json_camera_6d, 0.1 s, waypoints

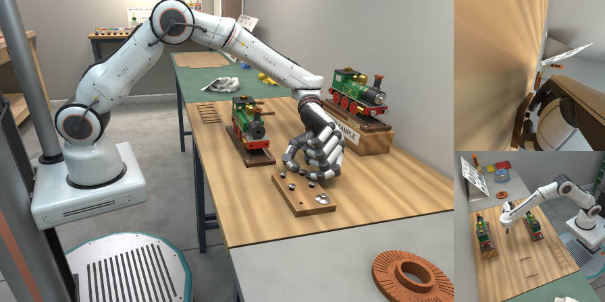R 176 58 696, -62 73 -30, 69 33 -64, 10, tips 23 45 154, 25 90 156, 9 61 105, -14 57 94, -30 55 84. Base. Camera 1260, 1 -88 -48
{"arm": {"position": [0.176, 0.058, 0.696], "rotation": [0.368, 0.601, 0.709, 0.694, 0.330, -0.640], "gripper": 0.010, "thumb": [0.023, 0.045, 0.154], "index": [0.025, 0.090, 0.156], "middle": [0.009, 0.061, 0.105], "ring": [-0.014, 0.057, 0.094], "little": [-0.030, 0.055, 0.084]}, "base": [0.000, 0.000, 0.000]}

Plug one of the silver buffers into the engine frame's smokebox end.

{"arm": {"position": [0.175, 0.059, 0.697], "rotation": [0.367, 0.598, 0.712, 0.698, 0.329, -0.636], "gripper": 0.011, "thumb": [0.026, 0.044, 0.155], "index": [0.025, 0.090, 0.157], "middle": [0.009, 0.061, 0.104], "ring": [-0.014, 0.057, 0.093], "little": [-0.030, 0.056, 0.084]}, "base": [0.000, 0.000, 0.000]}
